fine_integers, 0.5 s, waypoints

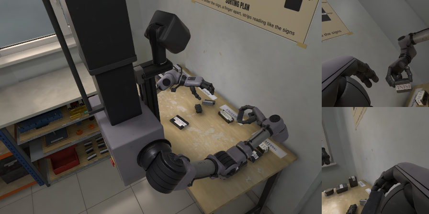R 617 26 199, -40 74 -54, 69 63 36, 52, tips 15 13 124, 24 80 125, 5 80 125, -12 42 56, -28 39 52. L 512 205 272, 43 -46 -78, -54 56 -63, 72, tips 15 -2 125, 24 -90 126, 5 -89 125, -11 -40 66, -27 -38 59. Base. Camera -110 -586 1075, 30 69 -66, 88 -47 -9
61702,2617,19917,-7091,-21632,-8510,5240,1508,1286,12420,2351,8024,12512,500,8028,12522,-1168,4196,5642,-2757,3937,5152,51207,20479,27167,-10194,25582,-9041,7236,1526,-222,12484,2442,-9002,12567,500,-8913,12541,-1130,-3993,6571,-2704,-3757,5933,0,0,0

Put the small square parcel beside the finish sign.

59034,5010,23648,-7235,-15731,-8041,3739,1604,2755,12236,2259,7212,12427,500,7184,12399,-1144,4118,5687,-2724,3905,5228,51813,15579,29308,-8916,24833,-11886,7131,1528,-340,12396,2403,-8985,12565,500,-9028,12515,-1132,-3996,6597,-2706,-3759,5933,0,15,1
